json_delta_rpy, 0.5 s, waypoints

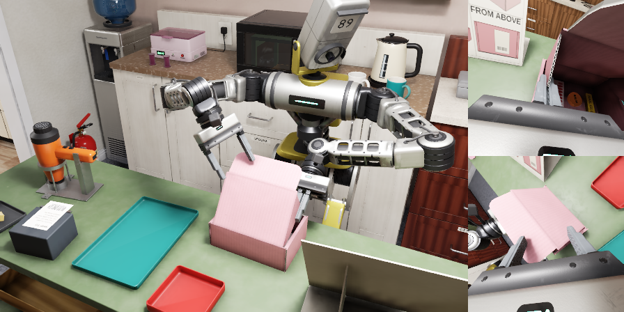R 514 -63 220, 7 53 -84, 81 -52 -26, 81. L 505 98 104, 90 -2 -44, -1 -100 2, 2. Base. Camera 1337 323 770, -78 -37 -50, -42 91 -2

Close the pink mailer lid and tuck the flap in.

{"right": {"position": {"x": 11.4, "y": 11.0, "z": -62.0}, "rotation": {"roll": -0.1, "pitch": 7.4, "yaw": 12.0}, "grip": 0.74}, "left": {"position": {"x": 0.2, "y": -0.6, "z": 0.3}, "rotation": {"roll": 0.6, "pitch": 0.7, "yaw": 0.1}, "grip": 0.00}}
